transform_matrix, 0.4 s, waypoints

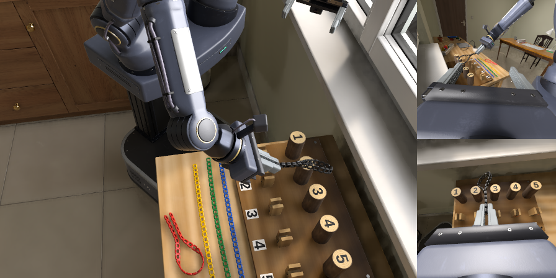R 563 -236 159, 47 56 -68, 77 -64 1, 6. L 413 95 263, 26 -96 -10, -96 -27 3, 110. Camera 722 -611 801, -39 43 -82, 75 67 -1
right matrix: 0.433 0.768 0.471 0.563 0.529 -0.640 0.557 -0.236 0.730 0.008 -0.684 0.159; gripper: 0.006
left matrix: 0.056 -0.963 0.263 0.413 -0.093 -0.267 -0.959 0.095 0.994 0.029 -0.105 0.263; gripper: 0.110

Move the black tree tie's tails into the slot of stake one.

right matrix: 0.435 0.771 0.466 0.467 0.531 -0.637 0.559 -0.154 0.728 0.004 -0.686 0.149; gripper: 0.007
left matrix: 0.055 -0.963 0.263 0.414 -0.093 -0.268 -0.959 0.095 0.994 0.028 -0.105 0.263
